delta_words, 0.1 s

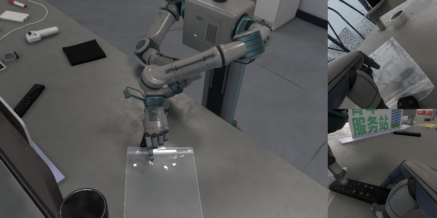R -25 883 848, -12 79 -60, -98 0 20, 14, tips 14 22 122, 15 70 123, 7 32 70, -8 29 64, -17 31 57. L -29 854 702, 1 99 -16, -9 16 98, 74, tips 15 19 120, 15 -103 119, 6 -36 87, -8 -31 78, -18 -32 71. Camera 908, 1 70 72, 100 -2 0

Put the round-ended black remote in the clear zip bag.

R right 0 close 14t505535487i507464487m500500500r500500499l501500501 L right 12 up 4 near 15 tipaway 5 cw 5 tipleft 5 close 7t499492502i500501500m500499500r500500499l500499500
